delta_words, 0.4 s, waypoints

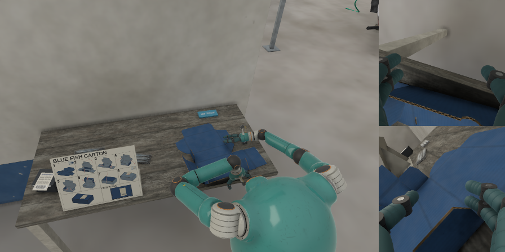R 258 1163 1096, -97 25 2, 15 55 82, 61, tips 0 -40 146, 12 39 146, -12 39 147. L 305 1189 786, 29 95 12, -89 31 -33, 106, tips 0 62 146, 12 -61 147, -12 -61 147. Base. Camera 1236, 1 69 73, 100 -2 0

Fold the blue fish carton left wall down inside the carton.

R right 2 up 5 near 12 tipaway 0 open 1t500500500i500500500m500500500 L left 6 down 1 away 17 open 1t500500500i500500500m500500500 B500500500
